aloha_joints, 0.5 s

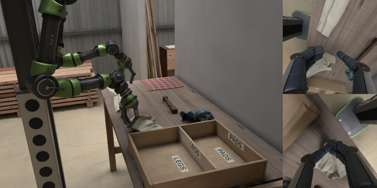R joints -24 -26 113 -37 -69 -112, 327 -179 95, 0 0 -100, -81 59 0, 0, tips 0 -5 146, 12 5 147, -12 3 146. L joints -8 -21 126 -12 -66 -154, 391 186 193, 3 -9 -100, 96 26 0, 36, tips 0 27 146, 12 -26 147, -12 -26 146. Torso joints 835. Base. Camera 103 -1332 685, 23 91 -35, 97 -26 -4
[-0.144, -0.373, 2.204, -0.213, -1.156, -2.682, 0.28, 0.000, 0.027, 0.146, 0.012, -0.026, 0.147, -0.012, -0.026, 0.146, -0.415, -0.459, 1.978, -0.637, -1.202, -1.962, 0.00, 0.000, -0.005, 0.146, 0.012, 0.005, 0.147, -0.012, 0.003, 0.146, 0.835, 0.000, 0.000, 0.000]

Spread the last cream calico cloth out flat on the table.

[-0.144, -0.373, 2.204, -0.213, -1.156, -2.682, 0.29, 0.000, 0.027, 0.145, 0.012, -0.026, 0.147, -0.012, -0.026, 0.146, -0.413, -0.460, 1.975, -0.639, -1.197, -1.961, 0.00, 0.000, 0.002, 0.142, 0.012, -0.002, 0.144, -0.012, 0.000, 0.144, 0.835, 0.000, 0.000, 0.000]
